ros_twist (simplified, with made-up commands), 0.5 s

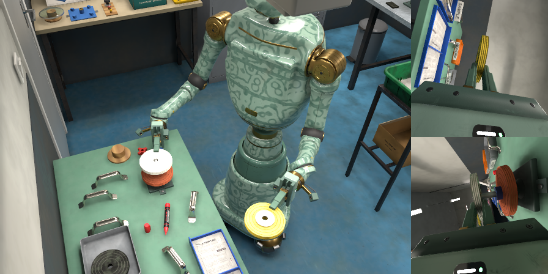R 545 -180 118, 76 65 0, 0 0 -100, 13. L 552 347 203, 100 4 0, 0 0 100, 13. Base. Camera 1263 638 1220, -57 -45 -69, -62 78 0

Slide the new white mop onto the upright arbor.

right_twist: {linear: {x: 0.002, y: 0.000, z: -0.074}, angular: {x: 0.00, y: 0.00, z: 0.00}}
right_gripper: {position: 0.000}
left_twist: {linear: {x: 0.000, y: 0.000, z: 0.000}, angular: {x: 0.00, y: 0.00, z: 0.00}}
left_gripper: {position: 0.000}
cmd_vel: {linear: {x: 0.000, y: 0.000}, angular: {z: 0.000}}
